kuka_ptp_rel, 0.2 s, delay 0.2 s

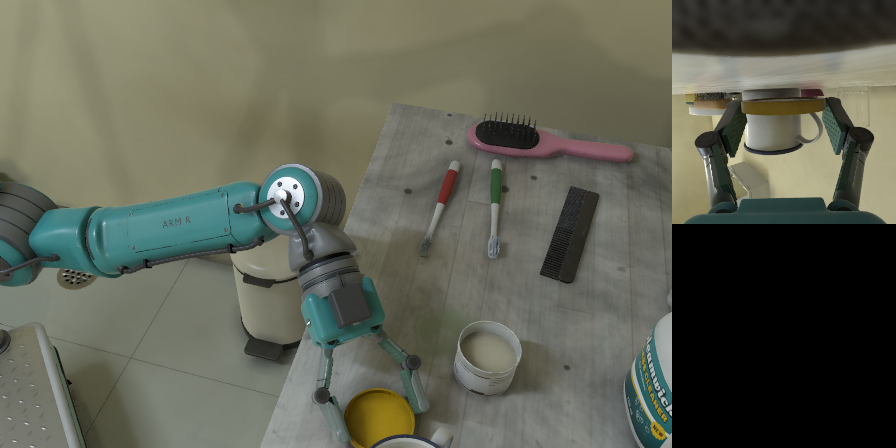R joints 39 26 88 -51 -76 -126, 750 -586 25, -10 -88 -47, 99 -12 0, 71. Camera 559 -841 619, 34 61 -72, 87 -49 0

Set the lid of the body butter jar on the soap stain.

PTP_REL {A1 0.04, A2 -0.45, A3 2.22, A4 1.80, A5 -0.16, A6 6.15}
GRIP(61.0)
